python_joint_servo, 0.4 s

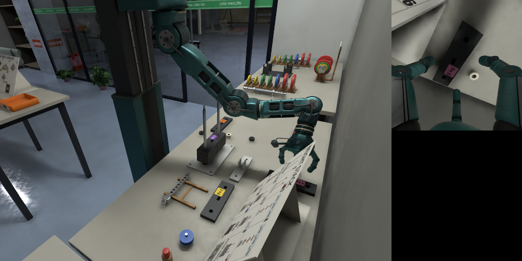R joints -1 40 60 -41 -106 -87, 576 -58 67, 0 0 -100, 20 98 0, 98, tips 0 -57 152, 50 29 152, -50 29 152. Torso joints 630. Base. Camera 474 -780 636, -33 79 -51, 93 36 -4
arm.servo_j([-0.023, 0.700, 1.047, -0.713, -1.850, -1.513])
arm.gripper.move(0.098)
arm.move_thumb(0.000, -0.057, 0.152)
arm.move_index(0.050, 0.029, 0.152)
arm.move_middle(-0.050, 0.029, 0.152)
torso.move(0.630)
base.move(0.000, 0.000, 0.000)

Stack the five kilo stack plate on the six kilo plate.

arm.servo_j([-0.025, 0.700, 0.875, -0.689, -1.719, -1.398])
arm.gripper.move(0.078)
arm.move_thumb(0.000, -0.047, 0.152)
arm.move_index(0.039, 0.022, 0.152)
arm.move_middle(-0.038, 0.022, 0.152)
